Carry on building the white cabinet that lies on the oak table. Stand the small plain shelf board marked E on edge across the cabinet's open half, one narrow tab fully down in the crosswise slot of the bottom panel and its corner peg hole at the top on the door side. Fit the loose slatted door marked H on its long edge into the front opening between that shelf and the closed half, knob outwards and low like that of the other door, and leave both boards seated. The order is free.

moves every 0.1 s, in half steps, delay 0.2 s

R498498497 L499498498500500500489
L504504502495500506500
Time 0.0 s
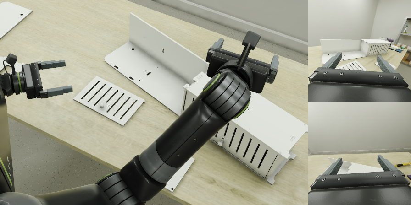C550 R564642408538529588592500460110e496674333 L451721461594507532533495406110e350670416

L516514509486498519476
L525524515481498532500
L530530516480502542475
L528528510483506543500
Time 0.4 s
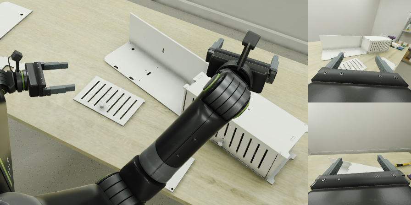C550 R564642408538529588592500460110e496674333 L454724463592523532534491406086e350669420

L520520511491500533500
L513514515495496525500
L514512510494496523500
L517514508492496527489
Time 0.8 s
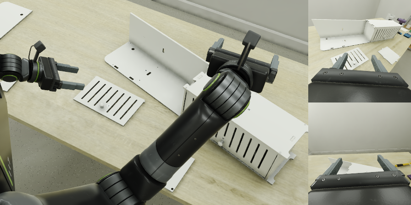C550 R564642409538529588592500460110e496674333 L459730467583548528536492407074e353668429

L525524515485492535500
L531530520477486540490
L531530520473482542500
L526528516472480544497
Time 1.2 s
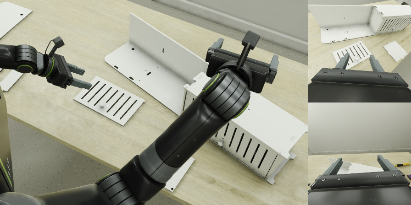C550 R564642408538529588592500460110e496674333 L465735470566570526544492410053e362672437

L523526513470478542500
L521524513470478542500
L518520509469478540500
L516518509471478539500
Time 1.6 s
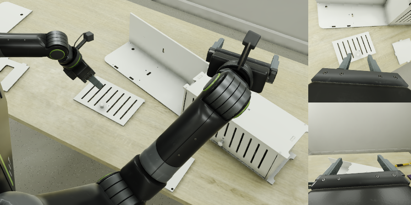C550 R564642408538529588592500460110e496674333 L471741474537592516560490421050e381679445

L513516505471478539500
L511512502468478539500
L508508502467476537500
L506504498470476535500
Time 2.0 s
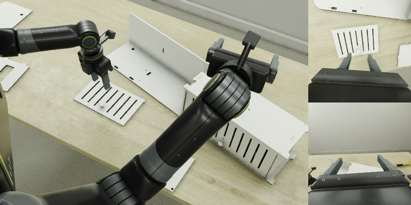C550 R564642408538529588592500460110e496674333 L474745476507600497575493435050e402682451

L504502495473480531500
L502500496480484523500
L501498497489492512500
L498498497498498504500
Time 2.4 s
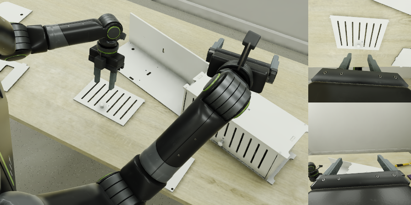C550 R564642409538529588592500460110e495675333 L476746476486596476586499448050e419682454

hold
hold
hold
hold
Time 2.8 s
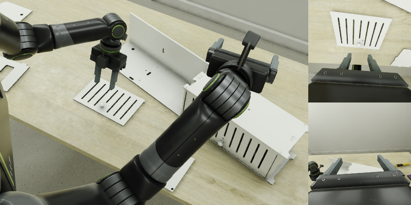C550 R564642408538529588592500460110e495675333 L476747476485596475586500449050e421682454

hold
L498496497
hold
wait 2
R499500496 L499500498
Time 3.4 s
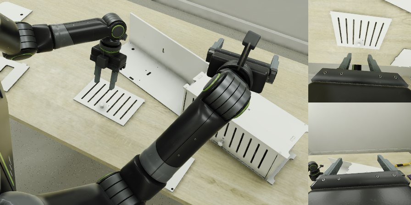C550 R564642408538529588592500460110e495675333 L476746476485596475586500449050e420682454

R499512496e504512499 L499510498e508512502
R498528497e503528501 L499528498e508530502
R498540497e503540501 L499540498e507540500
R499544498e502542499 L499542498e509542499
R498540497e503540501 L499540496e507540500
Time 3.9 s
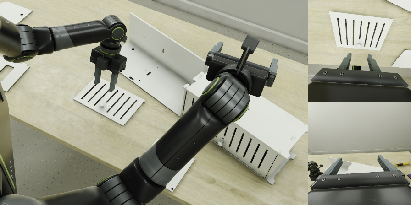C550 R564646408538529588592500460110e495680333 L475751476485596475586500449050e421687454

R498528497e506532501 L499528496e506534501
Re507516500 L498510497e504518502
R498500497
hold
